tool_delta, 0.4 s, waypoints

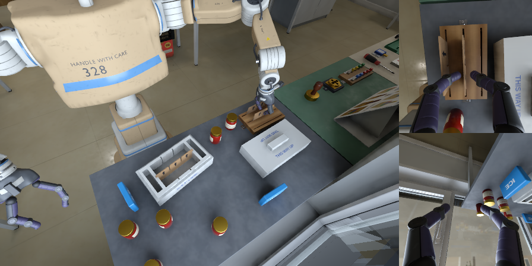R -402 567 122, 41 82 -40, 70 0 72, 60, tips 0 -39 146, 0 38 146. L 309 665 603, 22 97 14, 51 1 -86, 17, tips 0 17 146, 0 -17 146. Base. Camera 741, 2 82 57, 100 -2 0

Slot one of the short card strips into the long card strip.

R500500500500500500501t500500500i500500500 L498500509499500500483t500489500i500509500 B500500500
